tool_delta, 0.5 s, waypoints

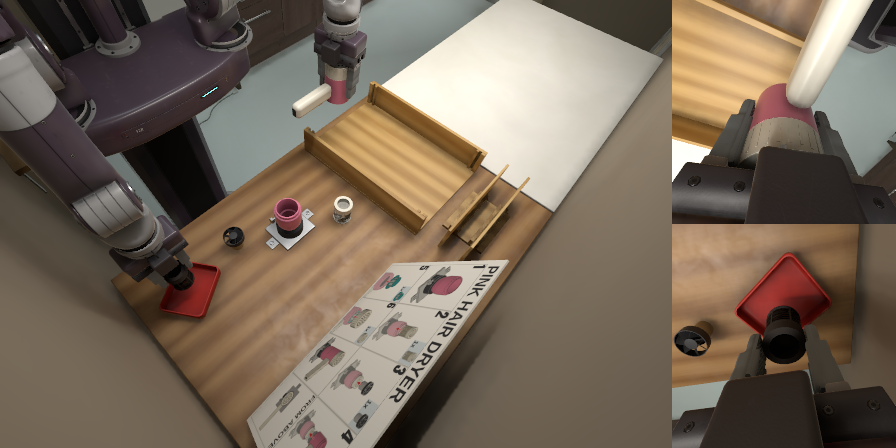R -276 596 233, -1 100 1, -68 0 -73, 42. L 27 497 642, 0 100 1, -85 0 53, 58. Base. Camera 1551, 4 87 50, 100 -5 0

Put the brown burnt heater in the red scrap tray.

R499499511500502500494 L500500500500500500490 B500500500
